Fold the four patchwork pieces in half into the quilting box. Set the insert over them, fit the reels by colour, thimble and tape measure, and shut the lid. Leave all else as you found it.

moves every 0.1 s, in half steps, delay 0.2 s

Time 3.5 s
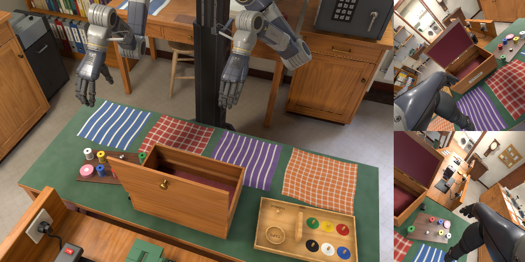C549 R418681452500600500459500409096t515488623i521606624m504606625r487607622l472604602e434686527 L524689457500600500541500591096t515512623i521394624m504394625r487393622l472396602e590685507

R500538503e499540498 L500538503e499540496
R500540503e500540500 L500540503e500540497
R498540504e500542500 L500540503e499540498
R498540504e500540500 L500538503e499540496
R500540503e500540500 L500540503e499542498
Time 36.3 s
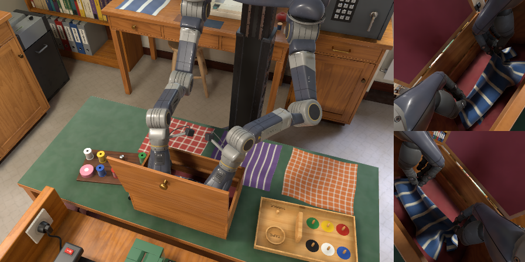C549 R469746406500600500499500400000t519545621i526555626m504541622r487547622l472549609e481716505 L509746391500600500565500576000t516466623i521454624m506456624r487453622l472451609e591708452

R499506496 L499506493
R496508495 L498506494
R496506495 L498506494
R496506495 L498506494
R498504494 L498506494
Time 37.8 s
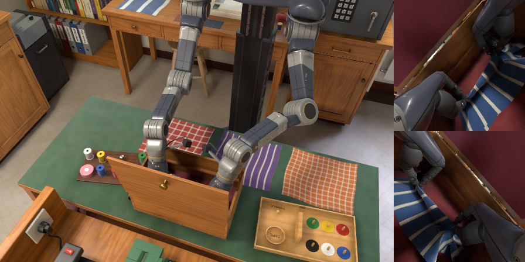C549 R467753399501600500499500400000t519545621i526555626m504541622r487547622l472549609e480711501 L506753385500600500565500576000t516466623i521454624m506456624r487453622l472451609e587706451

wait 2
Lt503471488i497517491
Rt499515492i494484493m500502500r500504500l499504501 Lt502477491i498510494m498502497r500496500l499496501
Rt497498500i495498498m499515503r499513501l499510501 Lt500493498i500492501m498490500r500489501l498490501
Rt497482503i497511499m499525504r499516500l499521501 Lt499508501i499480502m498475503r499481500l500479500
Rt497477504i498512499m500523504r500518501l500517500 Lt498512502i498478502m500481502r500486500l500482500
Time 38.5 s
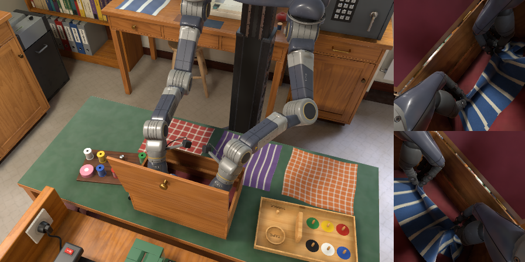C549 R467753399500600500499500400000t518546621i523557626m504543621r487551622l471553610e480711501 L506753384500600500565500576000t517464623i525452624m504453624r487449622l471447610e587705451

Rt496475504i499512500m501518502r501510499l501510499 Lt499514502i499484500m500487500r501492499l501489499
Rt499490501i499506500m501509500r501507499l502505499 Lt499507501i499493499m500495499r501494500l501495499
Rt500498500i500501500m500504500 Lt500502500
Rt500502500r500504500 Li499500500
Rt500502500r500504501l500501500 Lr500497500
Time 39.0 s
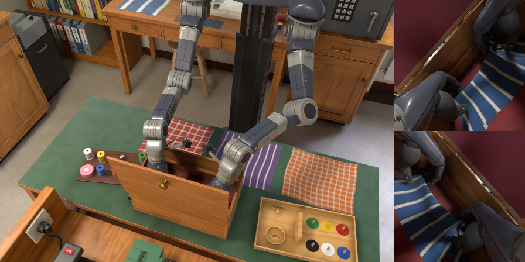C549 R466753399500600500499500400033t515522625i521570625m504569625r488567621l472570609e480711501 L506753384500600500565500576030t515476625i522431625m504432625r488433622l472429609e587705451

Rr500504501
Rr500505500
Lr500497500
hold
hold
Rr499503501
Lr499497500
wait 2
R498488494 L496488495
R496476488 L494478489
R497460490500498500500 L495462491499500498500
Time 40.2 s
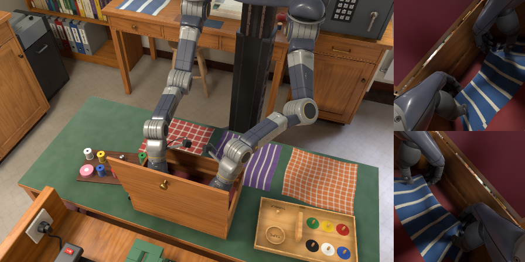C549 R467753399500600500499500400030t515524624i521569625m504569625r487571622l473572609e480711501 L506753385500600500565500576030t515476624i521431625m504431625r487430621l472428609e587705451

R499452496 L498454497
R501444502 L500446503r500499500
R502444509r500499500 L503444508r501502500
R503444510r500498499 L505444509
R503446510 L503446510
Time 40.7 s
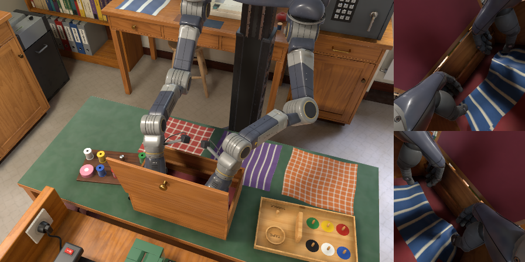C549 R466743397500600500500500400030t515524624i521569625m504569625r487572622l473572609e479707498 L505743383500600499565500576030t515476624i521431625m504431625r487428621l472428609e586702448

R503446510 L503446510e503478488
R504448512 L504446512e504476486
R506448513 L506446513
R506448513 L504450515
R504456512 L503458513
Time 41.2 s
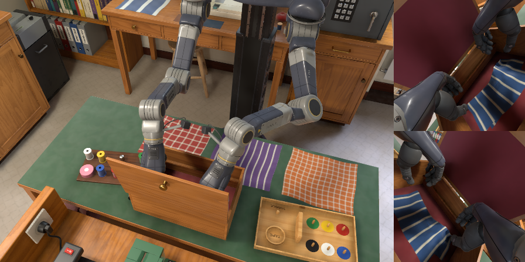C549 R467727400500600500500500400030t515524624i521569625m504569625r487570621l473572609e478705496 L507727385501600499565500576030t515476624i521431625m504431625r488430621l472428609e588696445

R503470510 L503470510
R502484506 L502484506
hold
L501498502
hold
